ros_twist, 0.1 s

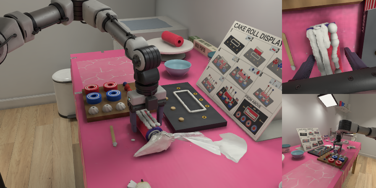R 672 -89 785, 0 0 -100, 99 12 0, 77. Base. Camera 455 -801 1280, 24 86 -46, 96 -28 -1

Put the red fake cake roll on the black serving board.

twist: {linear: {x: 0.000, y: 0.000, z: 0.000}, angular: {x: 0.00, y: 0.00, z: 0.00}}
gripper: {position: 0.074}
cmd_vel: {linear: {x: 0.000, y: 0.000}, angular: {z: 0.00}}
